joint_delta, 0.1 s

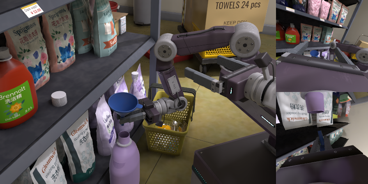R joints 35 95 106 138 105 158, 503 -295 418, 100 9 -1, -9 99 -14, 17. L joints 24 14 134 80 91 32, 369 43 782, 26 -96 -7, -97 -26 1, 110. Torso joints 259. Camera 799 667 1154, -31 -80 -52, -93 36 0

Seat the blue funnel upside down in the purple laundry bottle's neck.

R496528466505496572484 L500500500500500499500
